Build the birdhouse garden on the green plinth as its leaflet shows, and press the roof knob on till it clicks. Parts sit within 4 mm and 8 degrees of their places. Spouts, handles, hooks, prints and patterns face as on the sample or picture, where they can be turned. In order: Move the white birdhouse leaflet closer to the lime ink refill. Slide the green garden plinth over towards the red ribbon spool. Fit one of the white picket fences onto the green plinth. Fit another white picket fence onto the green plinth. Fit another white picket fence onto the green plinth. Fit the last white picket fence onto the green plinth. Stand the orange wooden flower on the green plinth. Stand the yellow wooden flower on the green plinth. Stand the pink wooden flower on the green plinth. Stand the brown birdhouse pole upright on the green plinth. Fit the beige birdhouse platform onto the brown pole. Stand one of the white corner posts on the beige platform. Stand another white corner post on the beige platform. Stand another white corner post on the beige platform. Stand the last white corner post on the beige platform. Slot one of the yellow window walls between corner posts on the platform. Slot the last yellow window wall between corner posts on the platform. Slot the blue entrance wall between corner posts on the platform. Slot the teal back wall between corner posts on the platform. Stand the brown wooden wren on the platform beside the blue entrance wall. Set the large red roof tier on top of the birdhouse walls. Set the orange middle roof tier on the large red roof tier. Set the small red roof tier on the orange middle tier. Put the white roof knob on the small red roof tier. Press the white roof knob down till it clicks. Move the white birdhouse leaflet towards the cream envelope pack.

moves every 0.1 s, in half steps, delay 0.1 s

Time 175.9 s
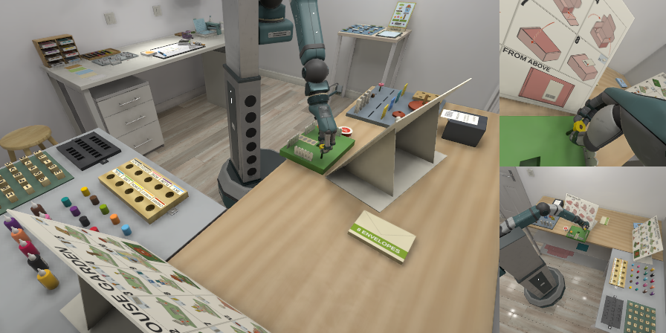C538 R559621429502600502514501401015t515529624i524558625m506560625e538511522

R500494500
R500486500
R500486500
R500492500
hold
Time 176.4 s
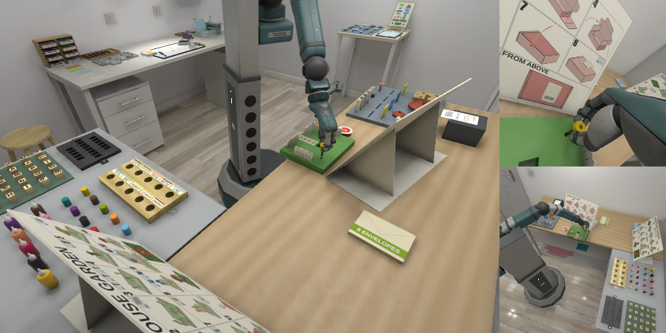C538 R559619429502600502514501401015t515529624i524558625m506560625e538509523

hold
hold
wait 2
R502504501496496502500
R502508504492492504500
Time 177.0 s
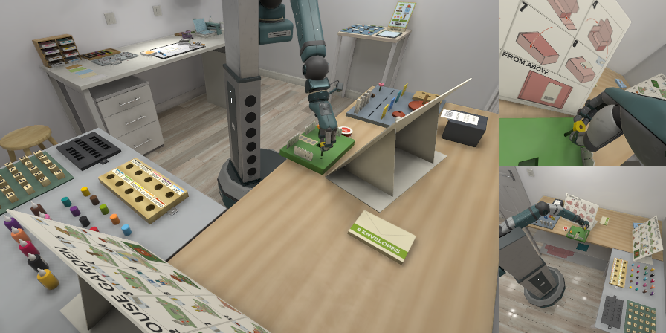C538 R559619429502600501514501401015t515529624i524558625m506560625e538509523

R502510504493494502500
R500508500
R500508500
R500508500
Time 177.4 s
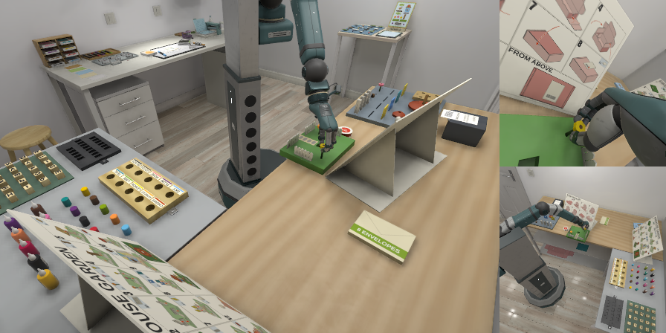C538 R559621429501600498517498402015t515529624i524558625m506560625e539510523

R500508500
R500508500
hold
R500502500
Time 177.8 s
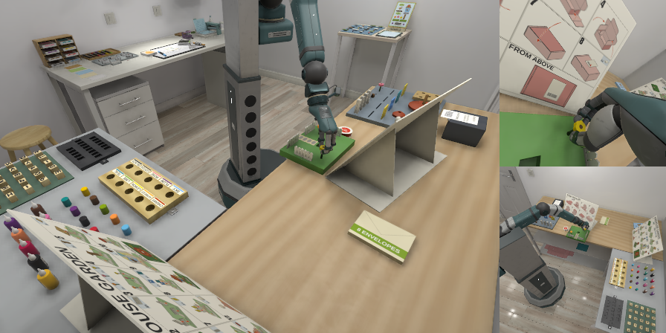C538 R559622429501600498517498401015t515529624i524558625m506560625e539511522

hold
hold
hold
R499506502t502515496i498492497m500493497
R499512502t503524492i497487495m500489495
